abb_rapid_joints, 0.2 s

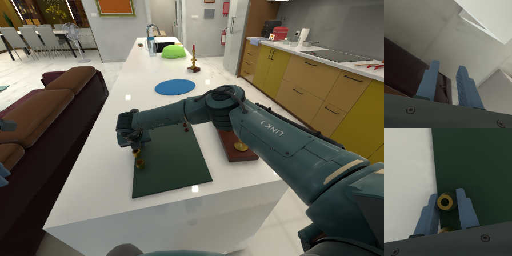R joints 89 2 -112 61 -111 59 74, 630 5 27, 50 -3 -87, -5 -100 0, 24. L joints 101 53 -105 78 -83 85 -51, 530 361 121, 0 1 -100, -97 -25 0, 27. Torso joints 444. Base. Head -22 38. Camera 109 -32 485, 73 -29 -62, -37 -93 0
T_ROB_R: MoveAbsJ [89.0,1.7,-112.2,61.4,-110.6,58.6,74.4], vmax, fine, tool0;
T_ROB_R: g_MoveTo 24.4;
T_ROB_L: MoveAbsJ [101.0,52.9,-105.3,78.4,-82.6,85.3,-51.1], vmax, fine, tool0;
T_ROB_L: g_MoveTo 26.6;
Set_torso [444.3];
Set_base [0.0,0.0,0.0];
Set_head [-21.9,38.1];

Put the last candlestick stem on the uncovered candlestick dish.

T_ROB_R: MoveAbsJ [89.9,2.1,-111.7,62.2,-110.2,59.4,74.3], vmax, fine, tool0;
T_ROB_R: g_MoveTo 0.4;
T_ROB_L: MoveAbsJ [101.0,53.0,-105.3,78.5,-82.6,85.3,-51.1], vmax, fine, tool0;
Set_base [0.0,-0.2,0.0];
